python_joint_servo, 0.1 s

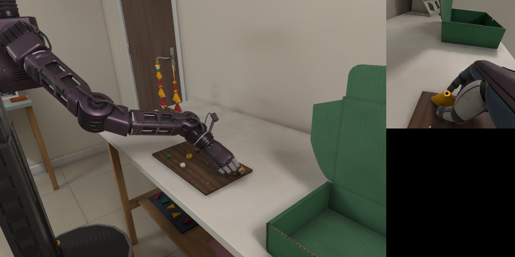R joints 27 45 -28 56 3 -52 126, 540 -532 27, 57 -6 -82, -12 -99 0, 16, tips 13 19 105, 12 60 105, 5 37 62, -8 34 55, -18 33 50. Torso joints 712. Base. Camera 110 -1112 458, 42 83 -38, 87 -48 -9
arm.servo_j([0.477, 0.784, -0.494, 0.984, 0.059, -0.914, 2.192])
arm.gripper.move(0.016)
arm.move_thumb(0.013, 0.019, 0.105)
arm.move_index(0.012, 0.060, 0.105)
arm.move_middle(0.005, 0.037, 0.062)
arm.move_ring(-0.008, 0.034, 0.055)
arm.move_little(-0.018, 0.033, 0.050)
torso.move(0.712)
base.move(0.000, 0.000, 0.000)

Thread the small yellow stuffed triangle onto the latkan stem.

arm.servo_j([0.476, 0.784, -0.493, 0.986, 0.059, -0.915, 2.193])
arm.gripper.move(0.011)
arm.move_thumb(0.013, 0.025, 0.105)
arm.move_index(0.012, 0.055, 0.105)
